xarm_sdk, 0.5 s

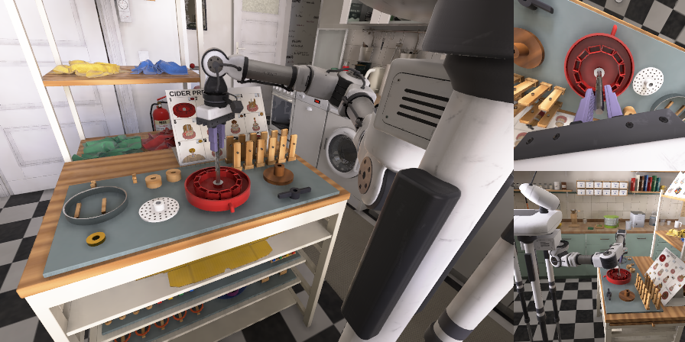R 676 182 185, 0 0 -100, -58 81 0, 20. Base. Camera 31 349 477, 79 -37 -49, -39 -92 5
arm.set_servo_cartesian([675.6, 181.5, 185.0, -180.0, 0.3, -144.2])
arm.set_gripper_position(156)
base.move(0.0, 0.0, 0.0)

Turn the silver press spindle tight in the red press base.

arm.set_servo_cartesian([675.9, 181.7, 184.4, -179.9, 0.1, -116.5])
arm.set_gripper_position(11)
base.move(-0.2, 0.0, 0.0)
